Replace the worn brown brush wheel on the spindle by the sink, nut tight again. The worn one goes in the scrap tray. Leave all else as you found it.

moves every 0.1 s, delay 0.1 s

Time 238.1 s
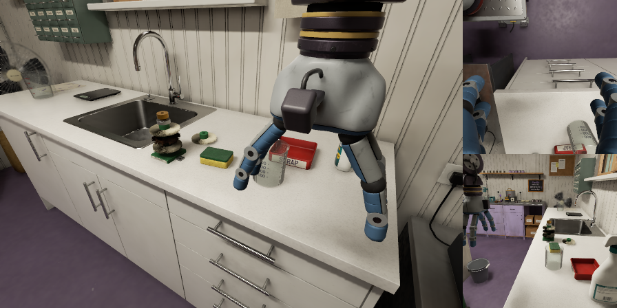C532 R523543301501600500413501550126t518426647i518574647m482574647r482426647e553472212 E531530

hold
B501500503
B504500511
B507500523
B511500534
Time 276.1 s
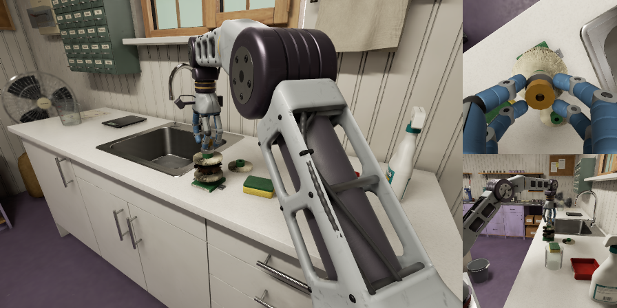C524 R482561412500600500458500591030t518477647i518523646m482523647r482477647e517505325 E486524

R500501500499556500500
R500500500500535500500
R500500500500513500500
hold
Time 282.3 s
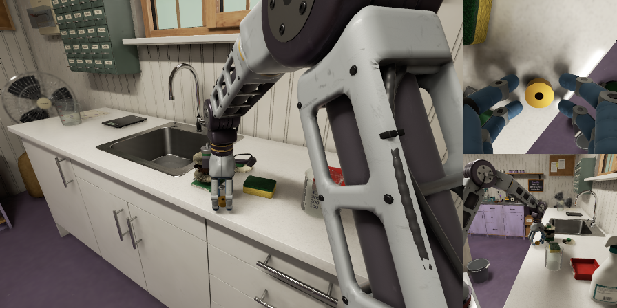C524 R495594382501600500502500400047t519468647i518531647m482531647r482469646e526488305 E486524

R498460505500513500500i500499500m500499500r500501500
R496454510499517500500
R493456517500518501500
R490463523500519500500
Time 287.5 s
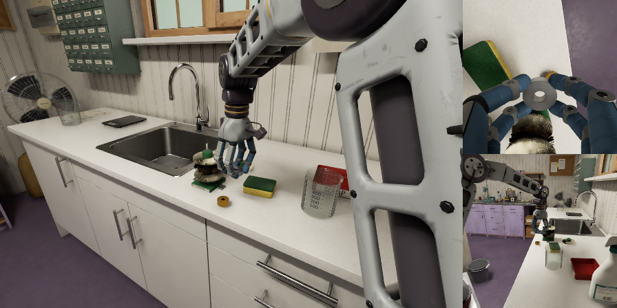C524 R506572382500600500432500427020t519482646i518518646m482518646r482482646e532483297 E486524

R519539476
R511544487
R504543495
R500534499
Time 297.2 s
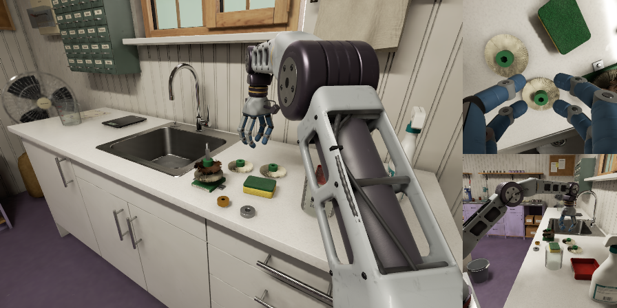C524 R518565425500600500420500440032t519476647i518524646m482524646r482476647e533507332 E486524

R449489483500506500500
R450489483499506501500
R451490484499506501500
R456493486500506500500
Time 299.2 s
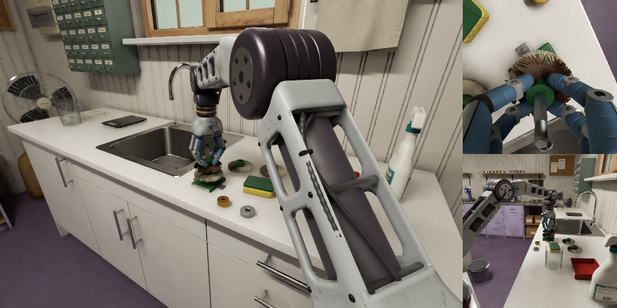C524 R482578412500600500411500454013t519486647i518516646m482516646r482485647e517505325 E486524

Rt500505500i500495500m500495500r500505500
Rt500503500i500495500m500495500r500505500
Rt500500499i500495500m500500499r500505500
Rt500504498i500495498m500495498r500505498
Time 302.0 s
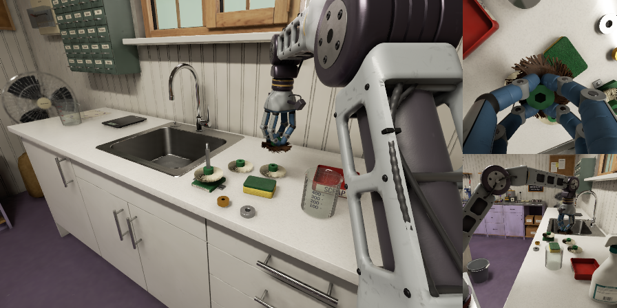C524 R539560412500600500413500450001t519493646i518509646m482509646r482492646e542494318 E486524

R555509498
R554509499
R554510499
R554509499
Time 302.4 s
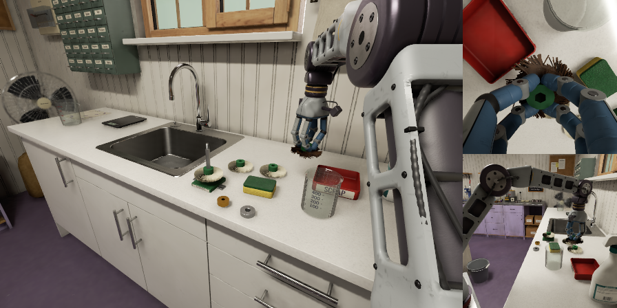C524 R563564412500600500413499450001t519493646i518509646m482509646r482492646e551494318 E486524

R553509499
R549511499
R535520499
R520529499
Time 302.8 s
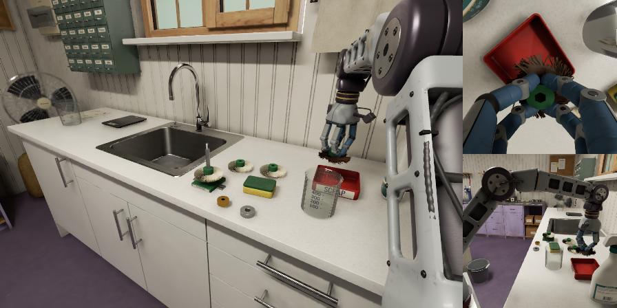C524 R584569412500600500413499450001t519493646i518509646m482509646r482492646e561497320 E486524

R508531499
R502526500
R499515500
R499505500
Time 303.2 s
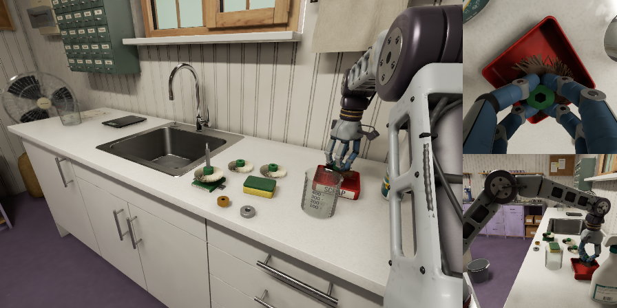C524 R588581411500600499413499450001t519493646i518509646m482509646r482492646e564500322 E486524

hold
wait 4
R500499501
hold
R500500500
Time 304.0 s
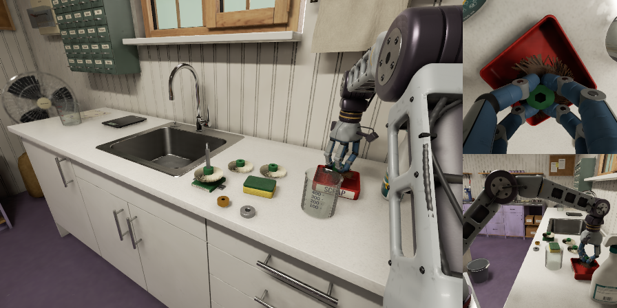C524 R587581412500600500413500450001t519493646i518509646m482509646r482492646e564500322 E486524

hold
hold
R501508499
R502516498501500500500
R501521498
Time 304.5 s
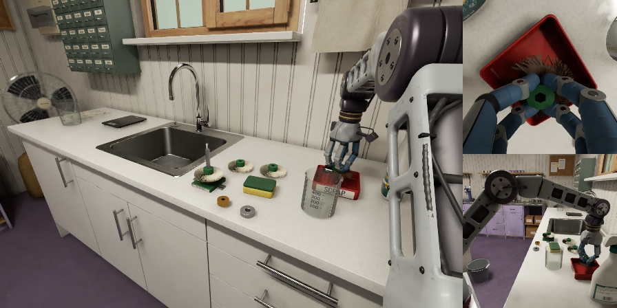C524 R588582411500600500413500450001t519493646i518509646m482509646r482492646e564500323 E486524

R500521499
R500517500
R500510500
hold
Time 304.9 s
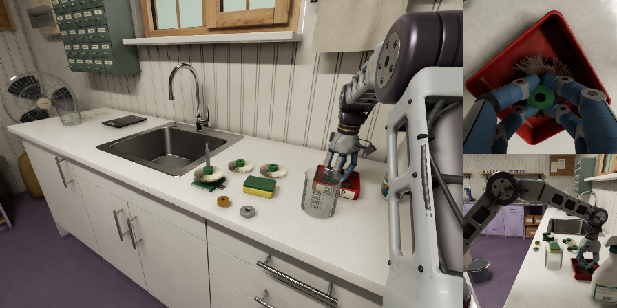C524 R588591411500600500413500450001t519493646i518509646m482509646r482492646e564501323 E486524

hold
hold
Rt499505497i500492496m500493496r500508496
Rt499496500i500501499m500501499r500498499
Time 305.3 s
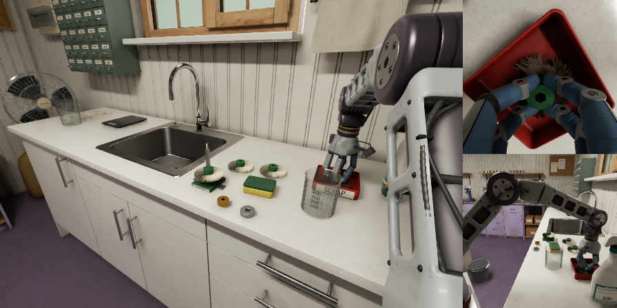C524 R588592411500600500413500450001t519493646i518509646m482509646r482492646e564501324 E486524

R500499500t499487500i500511500m500511500r500488500
Rt500484501i500514501m500514502r500485501
Rt500486501i500514501m500515502r500485501
Rt500494501i500507501m500508501r500492501
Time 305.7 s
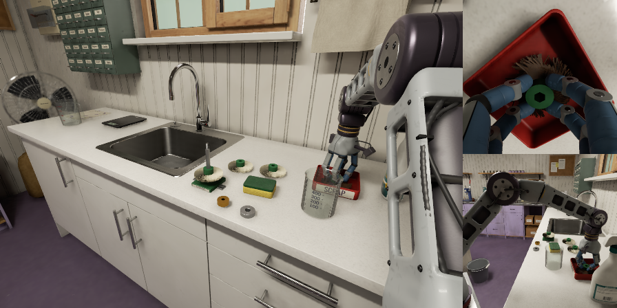C524 R588592411500600500413500450020t518481646i518517646m482517646r482483646e564501324 E486524

Rt500499500m500502500r500498500
R500498500
R500488500500496500500
R497479501500493500500
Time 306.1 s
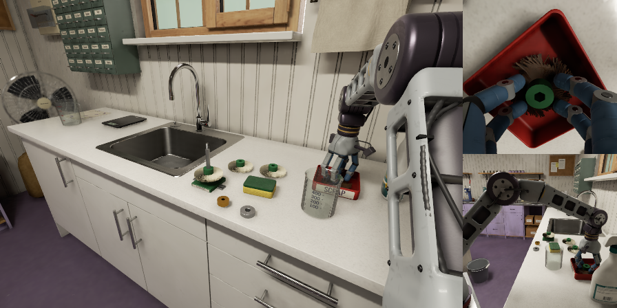C524 R588591411500600500413500450033t518476647i518524647m482524647r482476647e564501324 E486524

R486482505500494500500
R473490511500496500500
R460496516500497500500
R452498519500497500500
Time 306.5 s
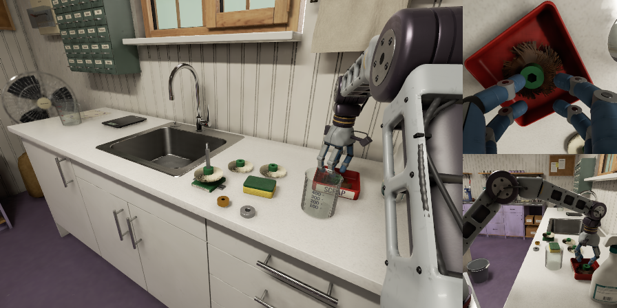C524 R582585413500600500418500443032t518476647i518524647m482524647r482476646e561500323 E486524

R448499520500497500500
R449499520500497500500
R448499520500497500500
R448499520500497500500
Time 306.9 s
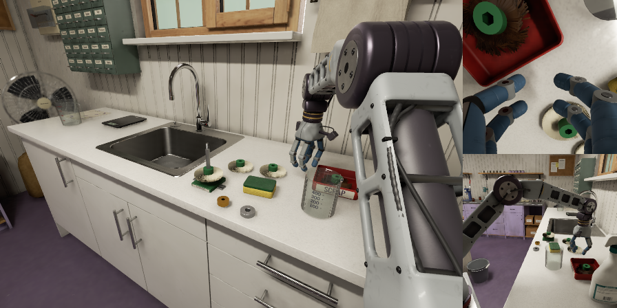C524 R560584421500600500421501439032t518476647i518524647m482524647r482476646e552503328 E486524

R448498520500497501500
R449499521500498501500
R449500521500498500500
R449499520500497500500
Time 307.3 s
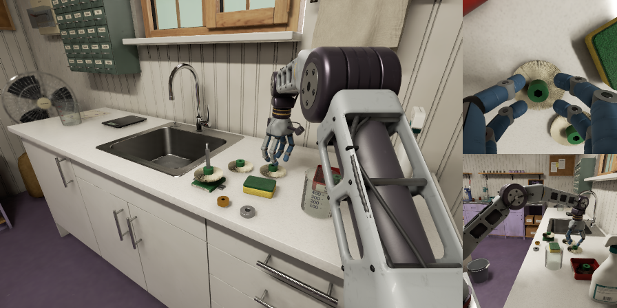C524 R538583429500600500423500436032t518476647i518524647m482524647r482476646e542511336 E486524

R449499520500497501500
R451499519500497501500
R461500516500497500500
R473501511500497500500
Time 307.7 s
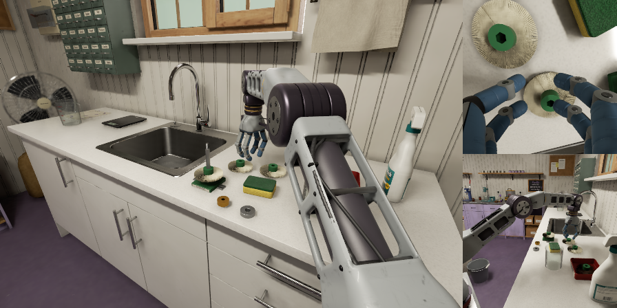C524 R516583438500600500426500433032t518476647i518524647m482524647r482476646e531525345 E486524

R486503507500495500500
R495504503501493501500
R500503501501495501500
hold
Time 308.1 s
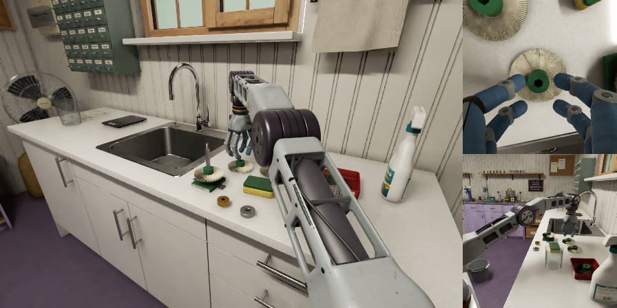C524 R508584441500600500431500428032t518476647i518524647m482524647r482476646e527535349 E486524

hold
hold
hold
hold
R501508501500504500500t500504500i500496500m500496500r500503500
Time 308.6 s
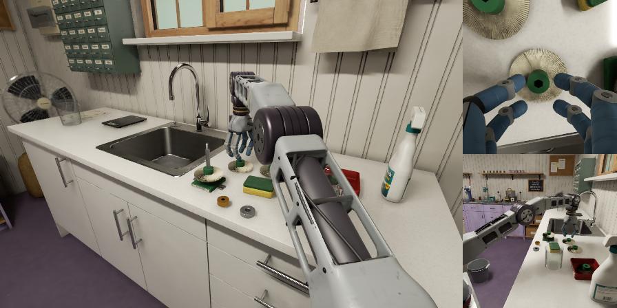C524 R508584441500600500432500427032t518476647i518524647m482524647r482476646e527534349 E486524

R502516501499508500500t500505500i500494500m500495500r500505500
R502521501499507500500t500505500i500494500m500495500
R501520500500505500500t500505500i500494500m500495500r500505500
R500512500t500505500i500494500m500495500r500505500
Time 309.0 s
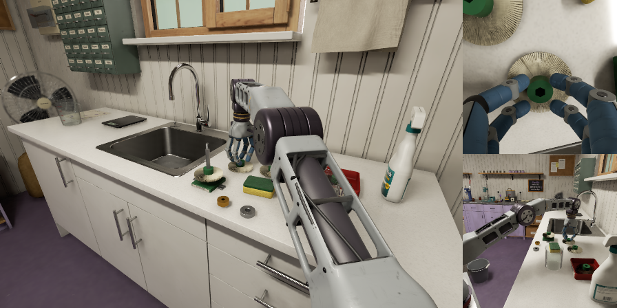C524 R509591441500600499426499433022t518481647i518519647m482519647r482480646e527534349 E486524

Rt500505500i500494500m500495500r500505500
Rt500505500i500494500m500495500r500505500
Rt500505500i500494499m500495500r500505500
Rt500505500i500494499m500495500r500505500
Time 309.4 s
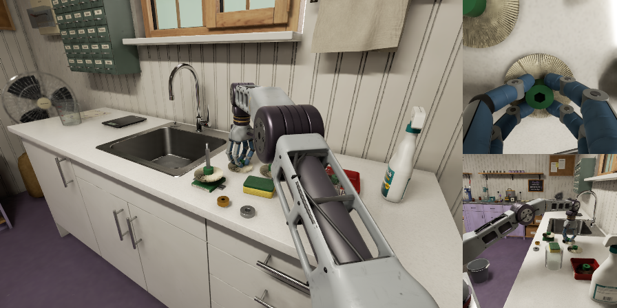C524 R509593441500600500425500434009t518488647i518512647m482514647r482486647e527533348 E486524

Rt500505500i500494500m500494500r500505500
Rt500500499i500494500m500500499r500506500
Rt500499499i500494499m500500499r500506499
Rr500508499
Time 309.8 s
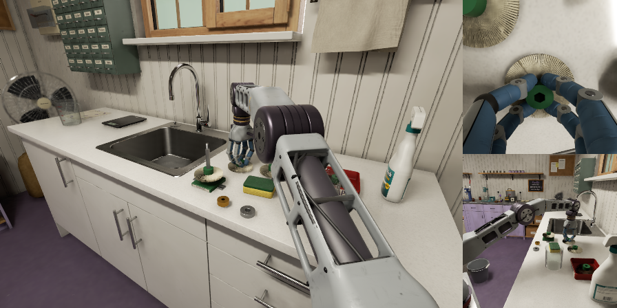C524 R509593441500600500425500434003t519489647i518509648m482512647r482488648e527533348 E486524

Rt500505499i500494497m500494498r500506497
Rt500509497i500488494m500487495r500511494
Rt500512495i500482491m500482492r500517491
R500499501t500511495i500481490m500482492r500518491
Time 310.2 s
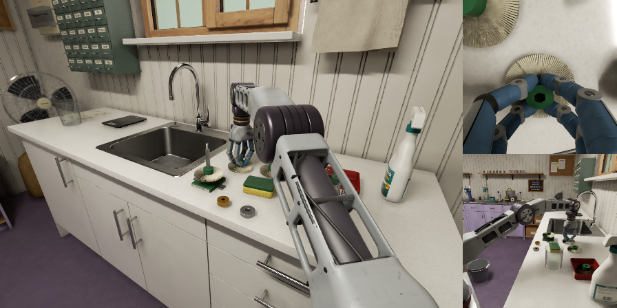C524 R509593441500600500425500434000t519491646i518508647m482510646r482490647e527533348 E486524

R500495500m500484493
R501485496i500482491m500485494
R502473491500501500500m500486494
R502461487500502500500
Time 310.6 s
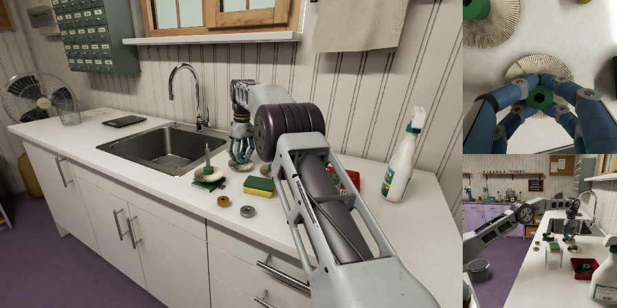C524 R509588440500600500425500434000t519492646i518507647m482509646r482490647e527532348 E486524

R502452484
R502448482500502500500
R499449481500503500500
R490453478499504500500
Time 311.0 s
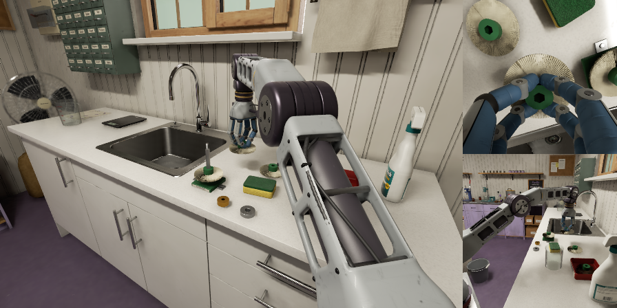C524 R510568433500600500423500437000t519492646i518507647m482509646r482490647e528522342 E486524

R478460475499505500500
R466474473500506500500
R458486473500507500500
R454495474499507500500
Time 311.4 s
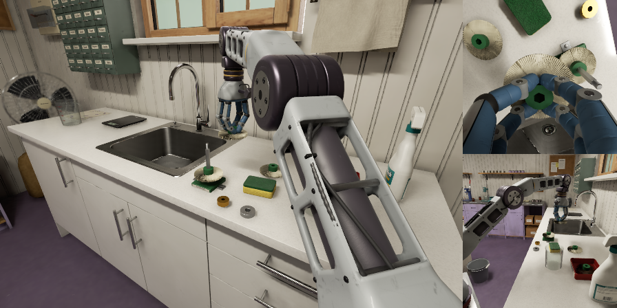C524 R499554422500600500418500443000t519492646i518507647m482509646r482490647e525512334 E486524

R456500476499506500500
R467503482500505500500
R479505490500503500500
R491504495
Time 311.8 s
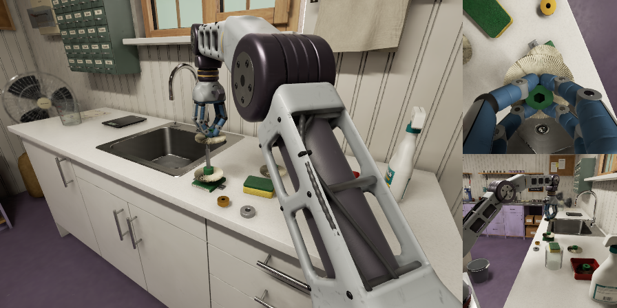C524 R483554413500600500413500450000t519492646i518507647m482509646r482490647e518506326 E486524

hold
hold
R500500501
hold
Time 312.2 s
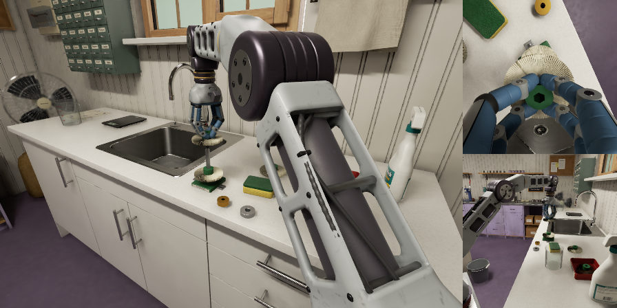C524 R482554412500600500413500450000t519492646i518507647m482509646r482490647e517506325 E486524

hold
R500500500500501500500
R500501499500504500500
R500503498499507500500
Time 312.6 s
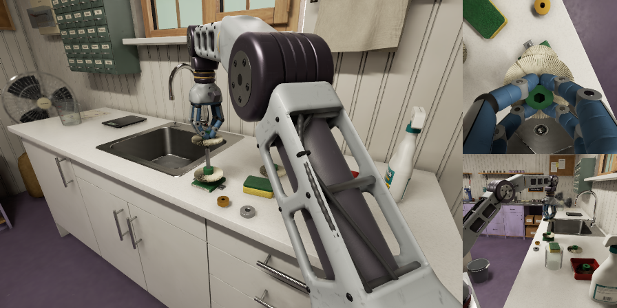C524 R482555412500600500412500452000t519492646i518507647m482509646r482490647e517506326 E486524

R500504499
R500506500
R500505500
R500505500
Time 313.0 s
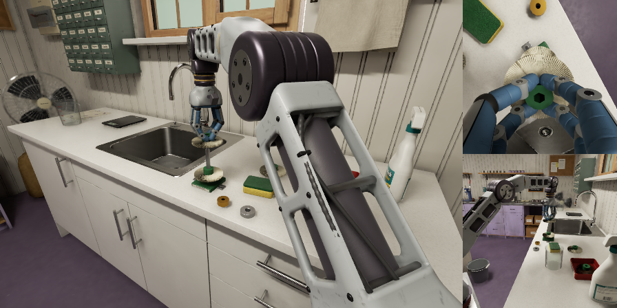C524 R482557412500600499410500456000t519492646i518507647m482509646r482490647e517506325 E486524

R500505500
R500506500
R500506500
R500505500t498510496i501483492m501486494r501518492
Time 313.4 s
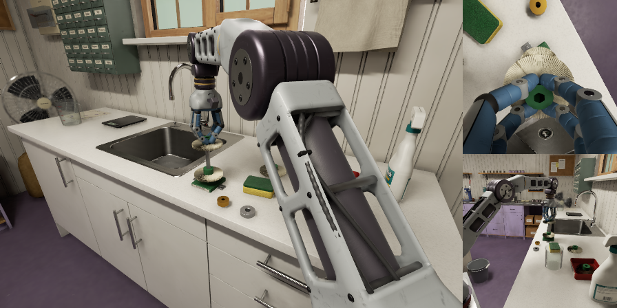C524 R482559412500600499410500456000t519492646i518507647m482509646r482490647e517505325 E486524

R500505500i501483492m501486494r501518492
R500505500i501482492m501486494r501518492
R500505500t499510495i501482491m501485493r501517492
R500505500i501482491m501485493r501517492
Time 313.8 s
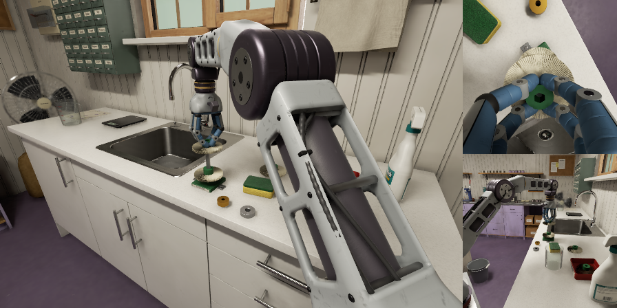C524 R482561412500600499410500456000t519492646i518507647m482509646r482491647e517505325 E486524

Ri501482491m501485493r501517492
Ri501482491m501485493r501517492
Ri501482491m501485493r501517492
Ri501482491m501485493r501517492
Ri501482491m501485493r501517492
Ri501482491m501485493r501517492
Ri501482491m501485493r501517492
R500500499i501482491m501485493r501517492
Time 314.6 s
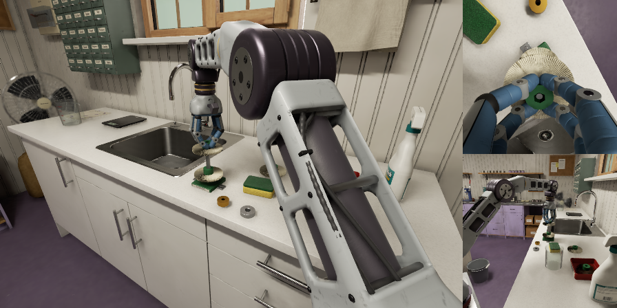C524 R482562412500600499410500456000t519492646i518507647m482509646r482491647e517505325 E486524

Ri501482491m501485493r501517492
Ri501482491m502485493r501517492
Ri502482491m502485493r502517492
Ri502482491m502485493r502517492
R500506499i502482491m502485493r502517492
R500517499i502482491m502485493r502517492
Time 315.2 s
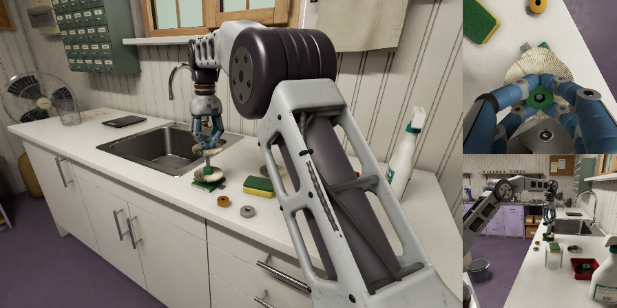C524 R482562412500600499410500456000t519492646i518507647m482509646r482491647e517505325 E486524

R500526500500501500500i502482491m502486493r502517492
R500531500i502482491m502486493r502517492
R500528499i502483491m502486493r502517492
R500521499i502483491m502486493r502517492
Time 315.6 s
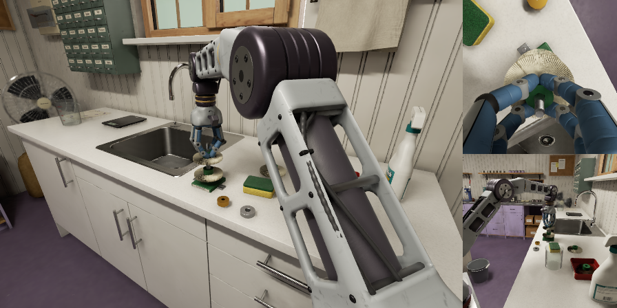C524 R482572412500600499410500457000t519492646i518506647m482509646r482491647e517505325 E486524

R500512499i502483491m502486494r502517492
Ri502483491m502486494r502517492
Ri502483491m502486494r502517492
Ri502483491m502486493r502517491
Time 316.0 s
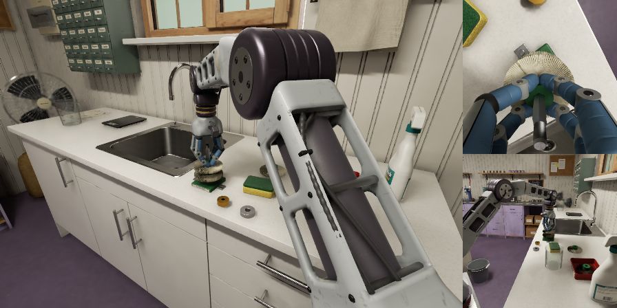C524 R482578412500600500410500457000t519492646i518506647m482509646r482491646e517505325 E486524

Ri502483491m502486493r502517491
Rt499505498i501491496m501493497r501509496
Rt500500501i500500501m500500501r500500501
R500500500t500499500i500501500m500501500
R500500500r500499500
Rt500499499i500500499m500501499
R500500499i500501499r500499499
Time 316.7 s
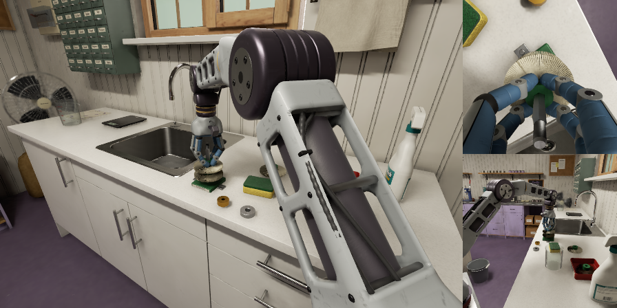C524 R482578412500600500410500457001t519491646i518508647m482510646r482489647e517505325 E486524

Rt499495500i500505499m500505500r500495499
Rt499490500i500513499m500510500r500491499
R501492500t499485500i500517499m500515500r500487499
R500479500t500489500i500513500m500513500r500486499
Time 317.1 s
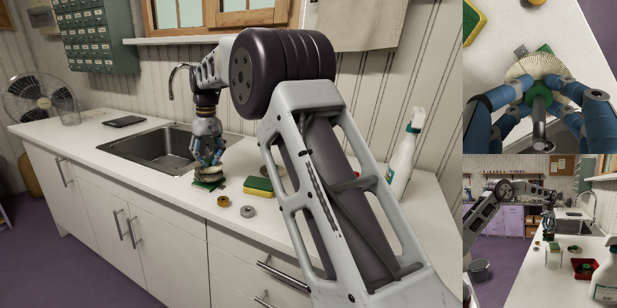C524 R482578411500600499410500457016t518483646i518515646m482517646r482483646e517505325 E486524

R500466500t500495501i500506501m500506501r500493501
R500456500m500500501r500499501
R507460502500499500500t500501500
R517476506500497500500i500499500
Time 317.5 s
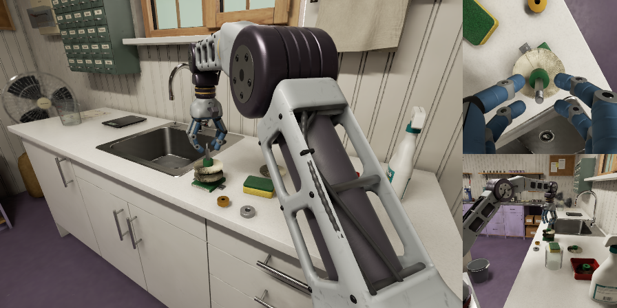C524 R482562412500600500410500457033t518475647i518525647m482525647r482474647e517504324 E486524

R530493511500495500500
R542504514500494500500r500501500
R551509516500494500500
R553510518500493500500
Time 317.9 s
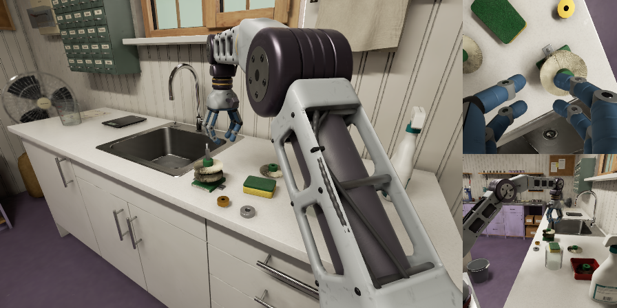C524 R497560417500600499413500450032t518476646i518524647m482524647r482476647e523505327 E486524

R552510518500492500500
R552511518501492499500
R552512517501493499500
R551515517500493500500
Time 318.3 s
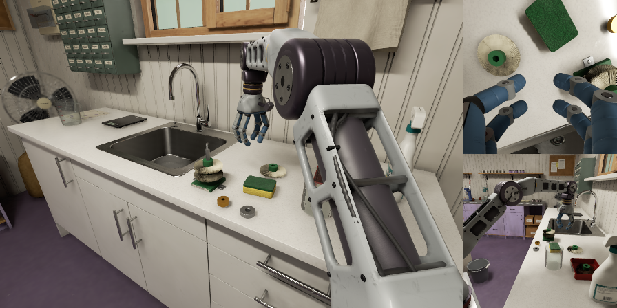C524 R519564425500600500420500441032t518476646i518524647m482524647r482476646e532507331 E486524

R545524516500491500500
R535535512501490499500
R523539508501491499500
R512533504500494500500
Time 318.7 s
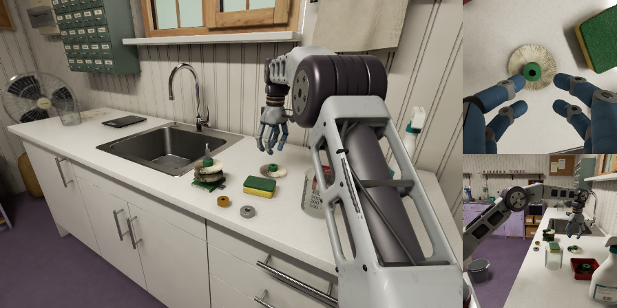C524 R536576431500600500428500431032t518476646i518524647m482524647r482476646e541512337 E486524

R504522501500496500500
R501510500
hold
hold
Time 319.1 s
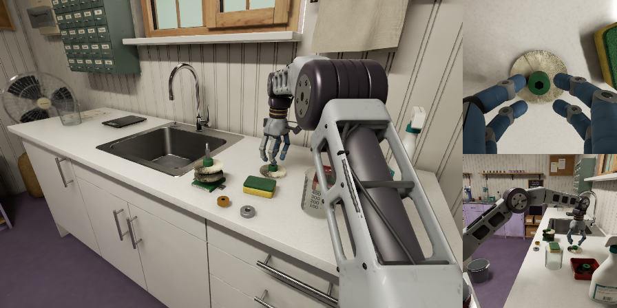C524 R539584432500600500432500427032t518476646i518524647m482524647r482476646e542514338 E486524

R500508500500504500500t500501500i500498500m500498500r500501500
R500516501500507500500t500504500i500495500m500494500r500505500
R500521501500506500500i500495500
R500519500500504500500t500504500i500495500m500494500r500505500
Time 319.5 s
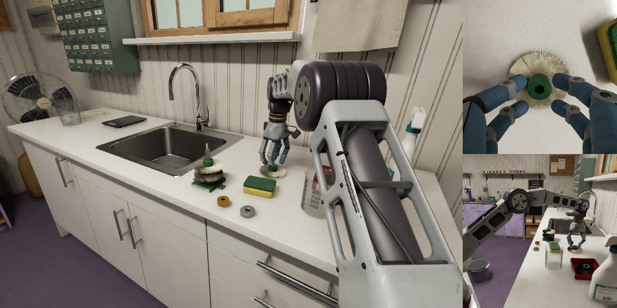C524 R539589432500600500427500431026t518479646i518521647m482521647r482478647e542514338 E486524

R500513500t500504500i500495500m500494500r500505500
Rt500504500i500495500m500494500r500505500
Rt500504500i500495500m500494500r500505500
Rt500504500i500495500m500494500r500505500
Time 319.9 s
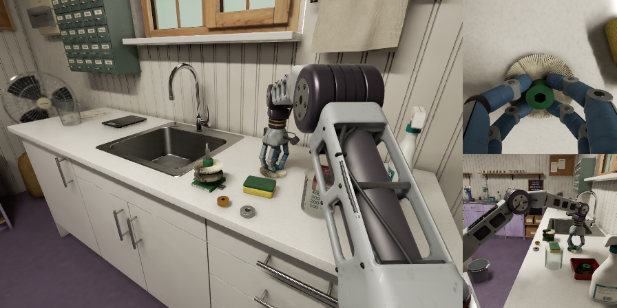C524 R539593432500600500426500433016t518484646i518516647m482514647r482484647e542515339 E486524

Rt500504500i500495500m500494500r500505500
Rt500504500i500495500m500494500r500505500
Rt500499500i500494500m500499499r500502500
Rt500503498i500494497m500493496r500506497
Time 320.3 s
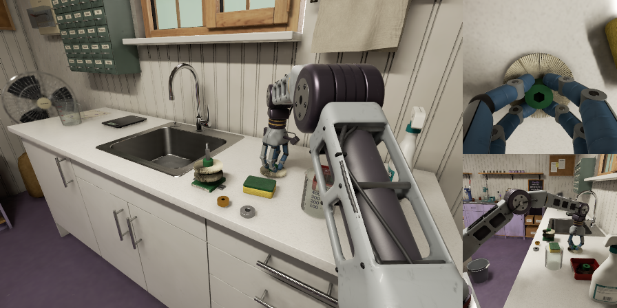C524 R539593432500600500426500433008t519487647i518511647m482509648r482488647e542515339 E486524

Rt500508496i500488494m500487493r500512494
Rt500512495i500485492m500483492r500516492
Rm500485493
Rm500487494
